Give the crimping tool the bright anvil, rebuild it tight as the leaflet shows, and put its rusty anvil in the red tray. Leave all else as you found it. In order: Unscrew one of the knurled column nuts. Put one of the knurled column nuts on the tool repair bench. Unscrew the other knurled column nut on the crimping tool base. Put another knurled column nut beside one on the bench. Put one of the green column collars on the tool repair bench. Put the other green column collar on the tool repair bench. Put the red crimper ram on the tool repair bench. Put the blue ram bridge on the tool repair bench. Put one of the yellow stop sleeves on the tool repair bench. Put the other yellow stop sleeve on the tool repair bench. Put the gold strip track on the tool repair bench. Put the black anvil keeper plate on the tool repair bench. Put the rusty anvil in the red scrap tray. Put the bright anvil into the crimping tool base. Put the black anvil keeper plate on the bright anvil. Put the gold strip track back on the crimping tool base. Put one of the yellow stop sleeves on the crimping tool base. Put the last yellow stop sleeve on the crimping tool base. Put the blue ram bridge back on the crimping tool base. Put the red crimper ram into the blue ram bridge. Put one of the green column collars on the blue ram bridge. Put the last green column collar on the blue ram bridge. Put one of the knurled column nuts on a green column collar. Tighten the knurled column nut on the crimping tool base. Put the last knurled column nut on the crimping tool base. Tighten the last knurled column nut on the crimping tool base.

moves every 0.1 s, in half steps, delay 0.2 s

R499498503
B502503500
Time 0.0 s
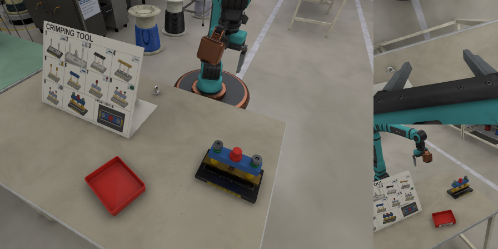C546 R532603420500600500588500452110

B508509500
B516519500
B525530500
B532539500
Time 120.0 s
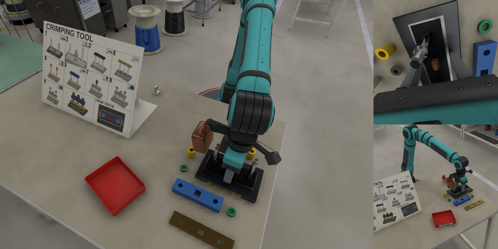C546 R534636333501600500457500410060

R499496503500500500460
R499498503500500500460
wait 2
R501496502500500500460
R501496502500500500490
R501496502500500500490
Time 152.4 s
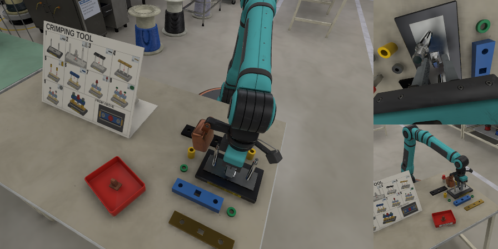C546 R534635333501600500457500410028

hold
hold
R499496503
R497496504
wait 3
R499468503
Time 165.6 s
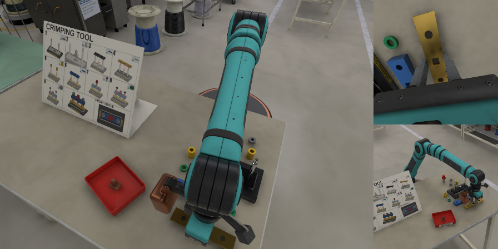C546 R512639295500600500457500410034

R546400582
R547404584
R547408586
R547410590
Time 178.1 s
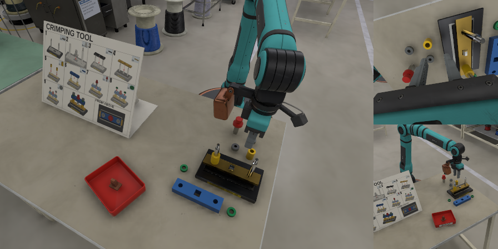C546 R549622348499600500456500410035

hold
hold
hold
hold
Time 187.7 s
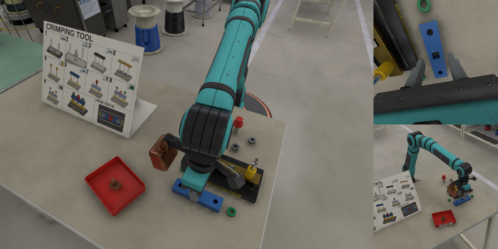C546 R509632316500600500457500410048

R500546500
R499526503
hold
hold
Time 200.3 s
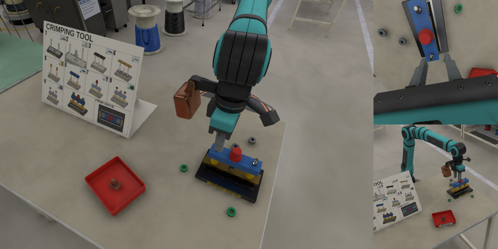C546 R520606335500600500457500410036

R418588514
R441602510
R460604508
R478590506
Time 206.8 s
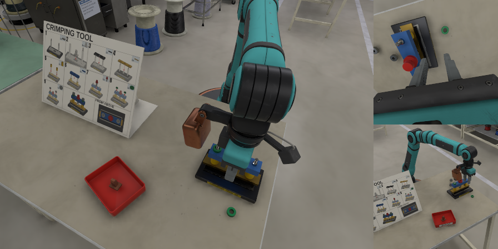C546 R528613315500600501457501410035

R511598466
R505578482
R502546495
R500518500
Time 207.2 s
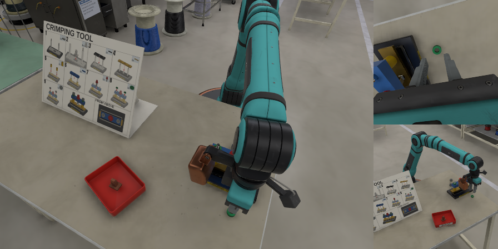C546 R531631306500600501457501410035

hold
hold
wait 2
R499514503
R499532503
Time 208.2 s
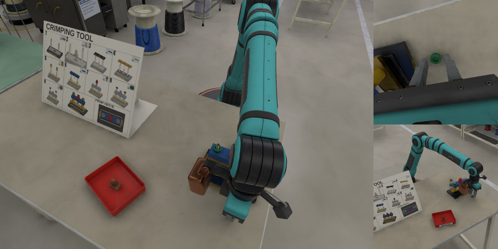C546 R532640305500600500457501410035

hold
hold
R499496503498500501465
hold
hold
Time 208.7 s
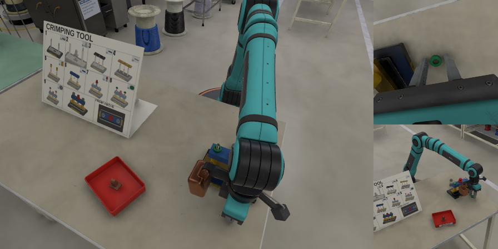C546 R532642305500600500457500410035

hold
R499494503
R500476504
R503450507
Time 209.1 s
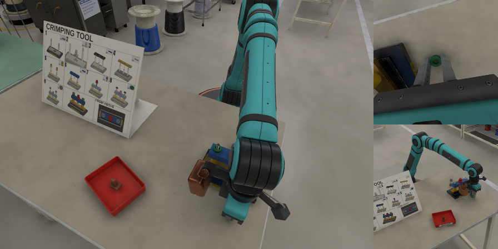C546 R531642305500600500457500410023

R507418514
R514396524
R522384536
R529386548
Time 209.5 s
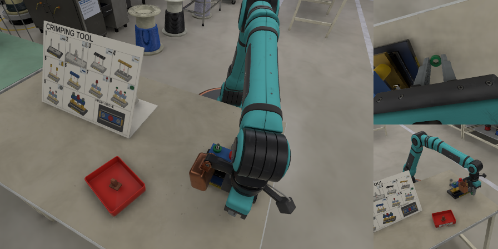C546 R532634306500600500457500410023

R537392560
R543402571
R545420576
R545442576
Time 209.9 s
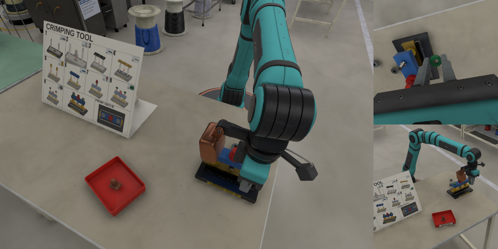C546 R537615314500600499457499410023

R535478561
R525506543
R513518523
hold
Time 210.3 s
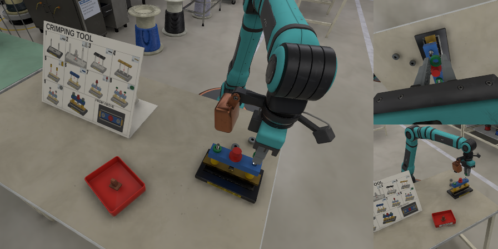C546 R545607326500600499457499410023

hold
hold
R499506503
R499518503
R499532503
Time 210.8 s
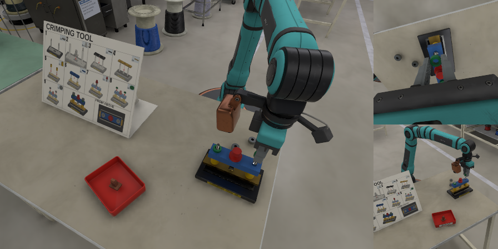C546 R546609327500600500457500410023

R499538503
R499536503
R501530502
R501518502
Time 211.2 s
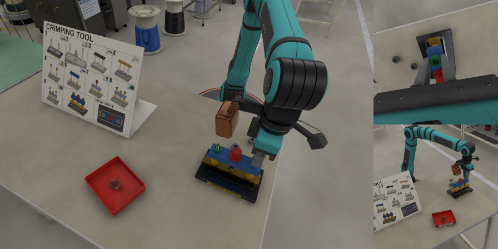C546 R546614327500600500457500410023

hold
hold
R499498503499500498512
hold
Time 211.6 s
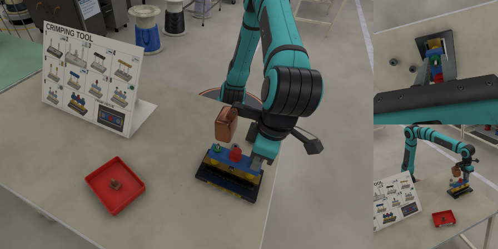C546 R546618327500600500457500410023

hold
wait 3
R499492503
R499480503
R498454510
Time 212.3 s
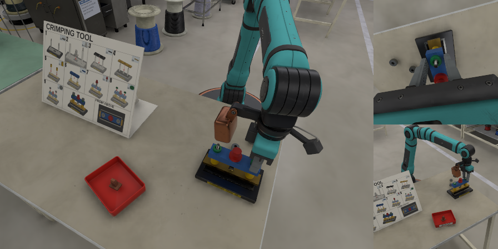C546 R546618327501600500457500410035

R496430520
R494424547
R490438576
R487480599
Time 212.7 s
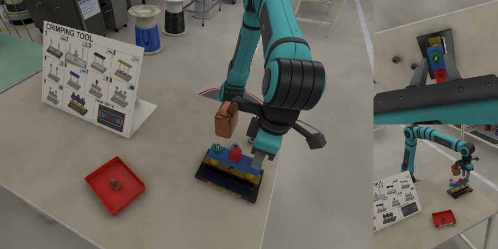C546 R546612328501600500457500410035

R485522609
R484564603
R488586592
R491600573
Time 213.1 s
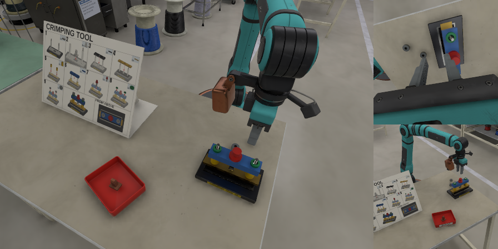C546 R544607342501600499457499410035

R494604554
R496592533
R498574519
R498542510
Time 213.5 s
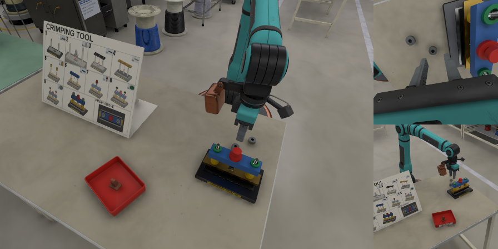C546 R542623356501600499457500410035

R500518504
hold
R501498502
hold
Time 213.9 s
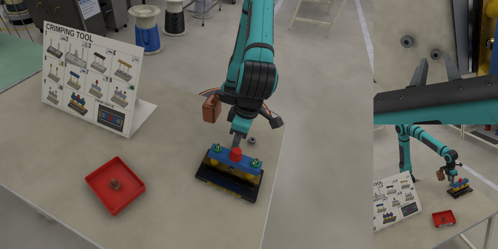C546 R542633358501600500457500410035

R499502503
R501520502
R501540502
R501548502
R501542502
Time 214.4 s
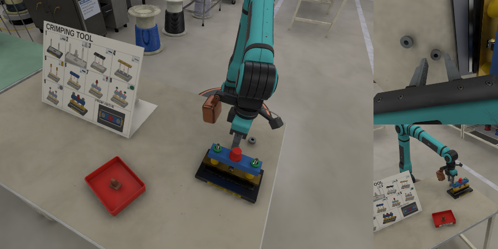C546 R542634358501600499457500410035

R501524502
hold
hold
hold
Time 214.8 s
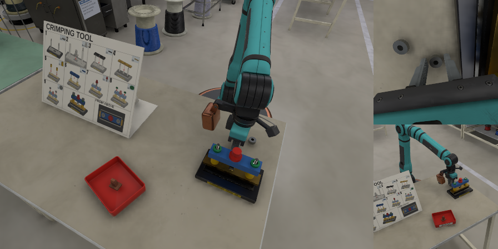C546 R542642358501600500457500410035

R499496503500502500465
hold
hold
hold
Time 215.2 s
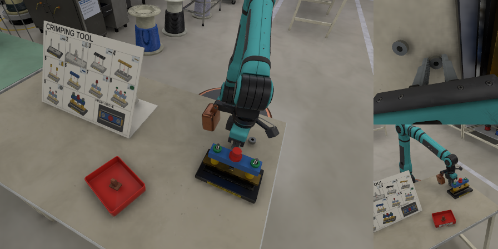C546 R542642358501600500457500410024

R500496500500496500500
R498484501500480500500
R498468501500458500500
R498448501500432500500
R498432501498412501500
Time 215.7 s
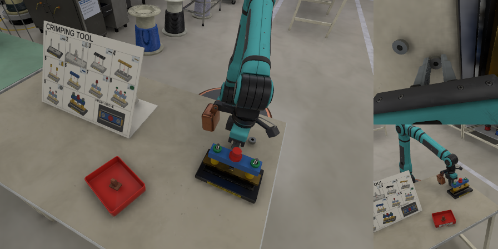C546 R542641357501600500462500408023

R495424497498402500500
R494422497498396500500
R492422494500396500500
R489424492500394500500
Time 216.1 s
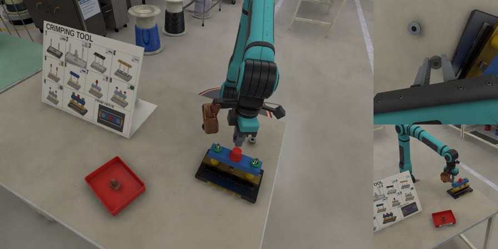C546 R541630357500600500511499401023

R486424491500394500500
R482426488500394500500
R479426484500394500500
R475430479500394500500
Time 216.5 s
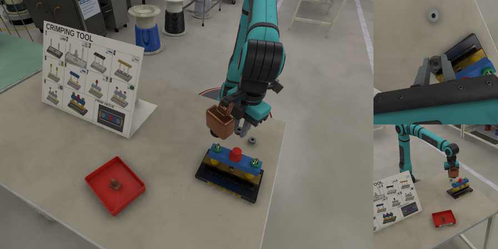C546 R539617355500600500568500426023

R472432476498394501500
R467438471498396501500
R461446465500396500500
R455458459500396500500
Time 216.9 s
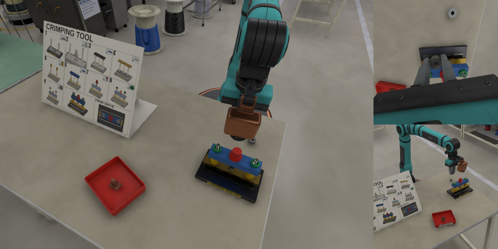C546 R535606352500600500598500480023

R451478455500394500500
R450500454500394500500
R456524463500396500500
R465542472500400500500
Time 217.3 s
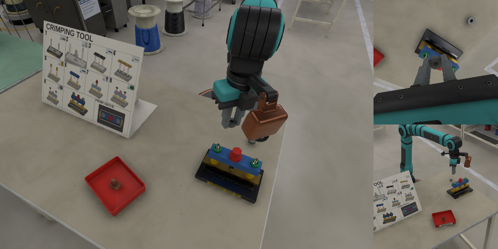C546 R528600344500600500591500541023

R479544484500416500500
R489538491500436500500
R496524498500462500500
hold
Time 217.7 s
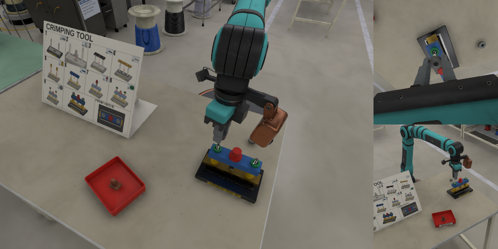C546 R522606339500600500555500583023

hold
hold
R499508503
R499520503
R499528503
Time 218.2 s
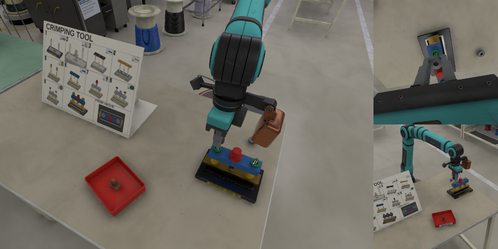C546 R522609339500600500545500589023

R502528504
R502518504
hold
hold
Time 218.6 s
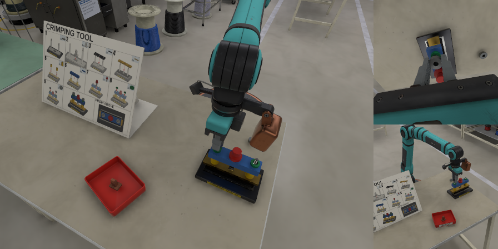C546 R522613339500600500545500589023

R501502502500542500500
R501502502500586500500
R501502502499624498500
R501502502499634498500
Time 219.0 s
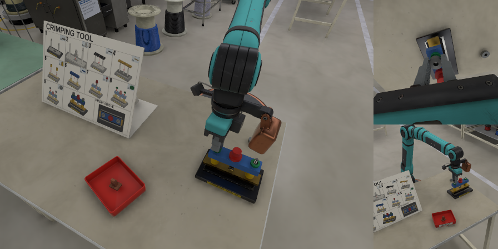C546 R522614339500600500555500584023

R502502501500634500500
R502502501500634500500
R499500502500634500500
R500500500500636500500
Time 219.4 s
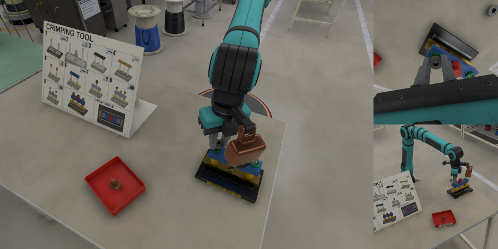C546 R522614339500600500597500522023

R500500500500636500500
R498500501500634500500
R498500501500634500500
R498500501500634500500
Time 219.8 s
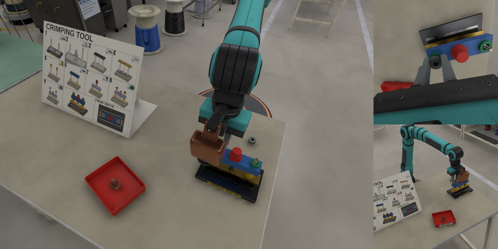C546 R522614339500600500584500446023

R499500502500636500500
R499500502500634500500
R497500503500634500500
R498500504500634500500
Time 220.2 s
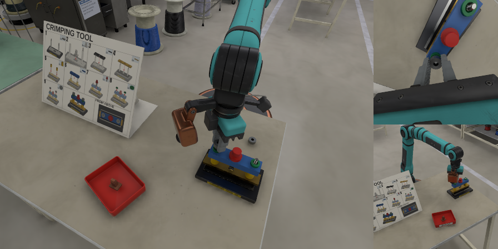C546 R522614339500600500521500402023

R496500504500636500500
R497500503500636500500
R497500504502636499500
R498498504502634499500
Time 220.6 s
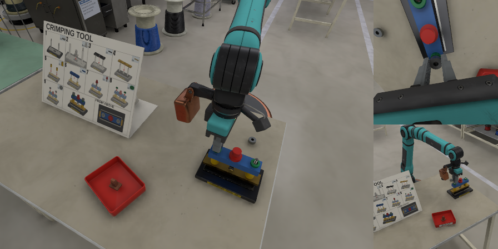C546 R522614339500600499446500416023

R498498506501634498500
R497498505501626498500
R498498506501592498500
R499498506500542498513
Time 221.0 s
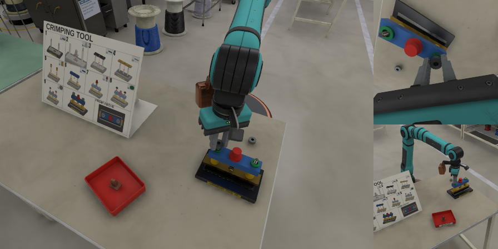C546 R522614338500600500402500479023

R500498506500470500500
R500498504500410500500
R500498502500372500500
R500498502500360500500
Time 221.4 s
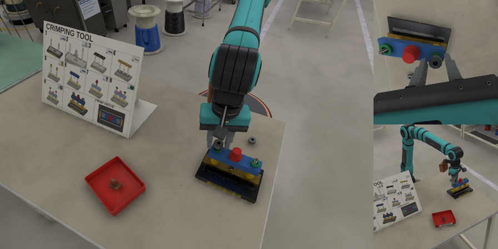C546 R522614339500600500400500497036

R499498502500358500500
R501496503500358500500
R500498503500358500500
R500498503498360501500
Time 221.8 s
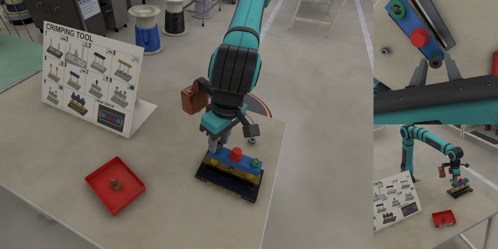C546 R522614339500600500433500425036

R499498503498360501500
R500496502498360500500
R500496502500358500500
R500498502500358500500
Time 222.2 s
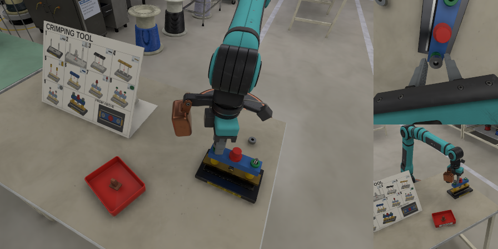C546 R522614339500600500511500401036

R499498502498358499500
R500498503498358499500
R500496503499358499500
R499496503498360501500
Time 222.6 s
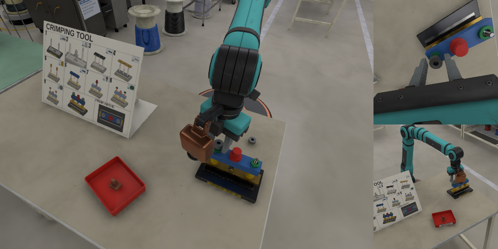C546 R522614339500600500581500442036

R499496503498360501500
R500498502498360500500
R500498502500358500500
R501498503500358500500
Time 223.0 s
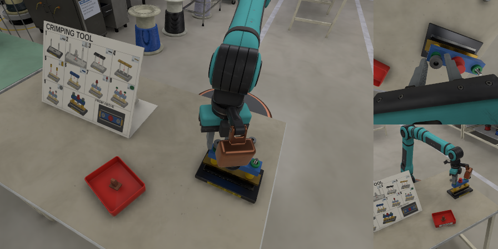C546 R522614339500600500598500521036

R501498503500358500500
R500498503500358500500
R500498503500358500500
R499498503500360500500
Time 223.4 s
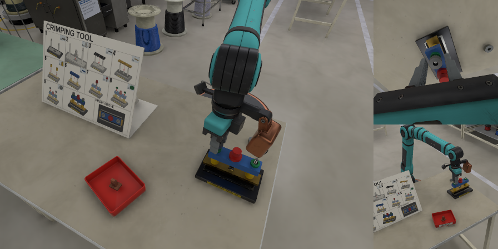C546 R522614339500600499550500587036

R500496502500360500500
R500496502500366500500
R500496502500404500500
R499498502500458500464
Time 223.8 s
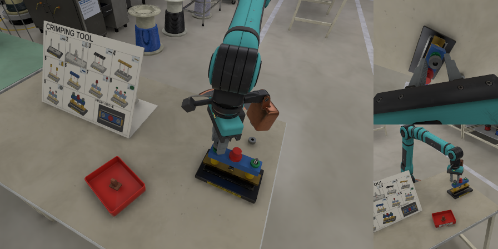C546 R522614339500600499469501595036

R499498502500532500500
R500498503502590501500
R501498503502628501500
R501498503500640500500
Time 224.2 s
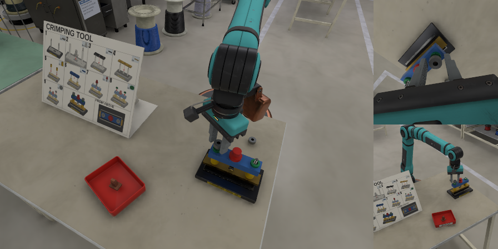C546 R522614339500600500452501587036

R500498502498642500500
R500498504498640500500
R498498502500640498500
R499498503499640498500
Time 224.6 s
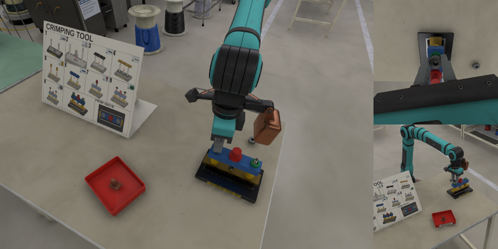C546 R522614339500600500530500595023

R500498503500642500500
R500498503499642501500
R500498504500642500500
R499498504500642500500
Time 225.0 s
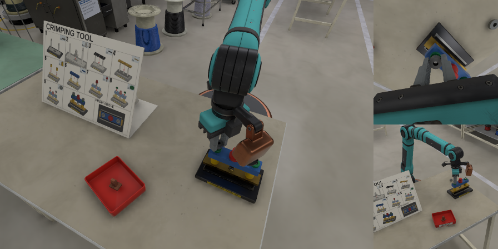C546 R522614339501600500591499542023

R500498504500642500500
R498498504500642500500
R499498503500642500500
R499498503500642500500
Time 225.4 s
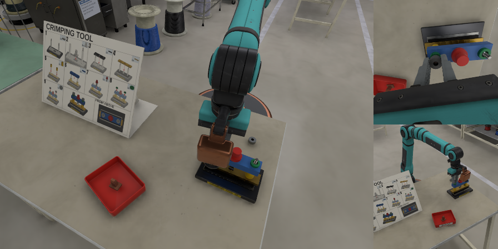C546 R522614339501600500592499460023

R500498503500640500500
R500498503500640500500
R498498504501640498500
R499498504502642498500
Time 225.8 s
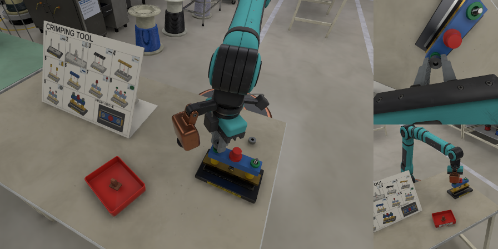C546 R522614339500600499532499405023

R500498504502642498500
R499498504502642500500
R499498503502642499500
R500498503502642499500
